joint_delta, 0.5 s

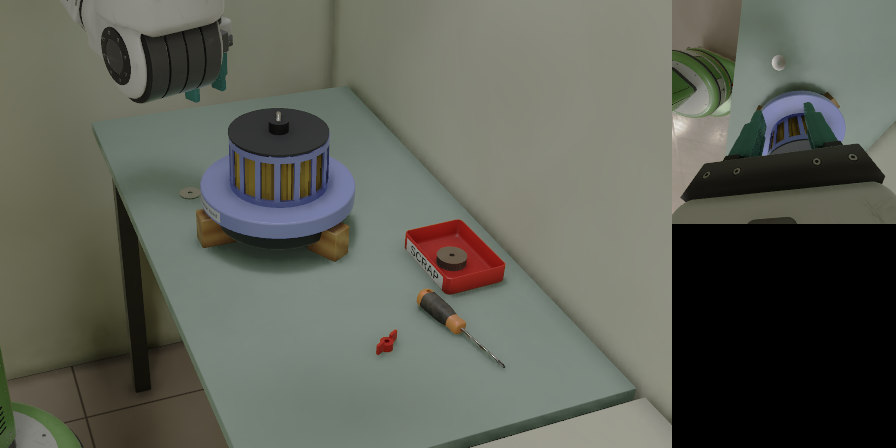R joints -142 96 116 72 -105 -68 99, 171 542 235, 0 -1 -100, 42 91 0, 54. Torso joints 503. Base. Camera 760 -981 998, -18 82 -54, 97 24 3

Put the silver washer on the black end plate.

R532384543344521558597500 T499 B500500500
